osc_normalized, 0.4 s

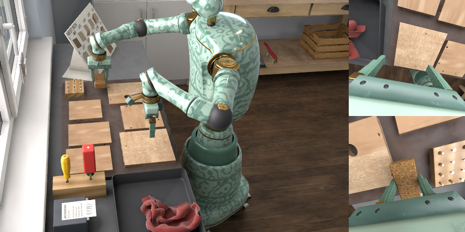R 576 -196 82, 2 2 -100, 100 2 2, 54. L 403 340 191, 0 0 -100, 0 -100 0, 110. Base. Camera 610 1639 1215, -18 -78 -59, -98 19 6

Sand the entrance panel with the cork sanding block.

[-0.587, 0.081, 0.022, -0.001, 0.005, -0.021, 0.20, 0.000, 0.000, 0.000, 0.000, 0.000, 0.000, -1.00, 0.000, 0.000, 0.000]
